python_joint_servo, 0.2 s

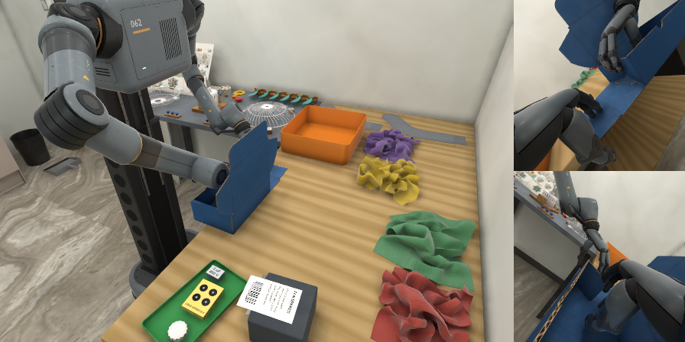R joints 57 52 -111 109 50 8 -2, 365 6 39, 1 35 -94, 2 94 35, 52, tips 17 12 123, 27 81 125, 6 81 125, -16 82 121. L joints -39 32 -31 112 -34 -11 45, 329 169 6, 28 -9 -96, -89 36 -29, 67, tips 17 -5 124, 27 -89 125, 6 -89 124, -16 -89 121. Torso joints 773. Base. Camera 828 -689 639, -42 72 -55, 88 48 -4
right.servo_j([0.990, 0.909, -1.932, 1.910, 0.868, 0.146, -0.032])
right.gripper.move(0.052)
right.move_thumb(0.017, 0.012, 0.123)
right.move_index(0.027, 0.081, 0.125)
right.move_middle(0.006, 0.081, 0.125)
right.move_ring(-0.016, 0.082, 0.121)
left.servo_j([-0.676, 0.563, -0.542, 1.947, -0.598, -0.193, 0.777])
left.gripper.move(0.067)
left.move_thumb(0.017, -0.005, 0.124)
left.move_index(0.027, -0.089, 0.125)
left.move_middle(0.006, -0.089, 0.124)
left.move_ring(-0.016, -0.089, 0.121)
torso.move(0.773)
base.move(0.000, 0.000, 0.000)

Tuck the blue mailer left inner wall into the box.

right.servo_j([1.002, 0.910, -1.947, 1.907, 0.868, 0.157, -0.025])
right.move_index(0.026, 0.081, 0.125)
right.move_ring(-0.015, 0.080, 0.121)
left.servo_j([-0.651, 0.586, -0.563, 1.940, -0.573, -0.225, 0.786])
left.gripper.move(0.068)
left.move_index(0.027, -0.089, 0.124)
left.move_middle(0.006, -0.089, 0.125)
left.move_ring(-0.017, -0.089, 0.121)
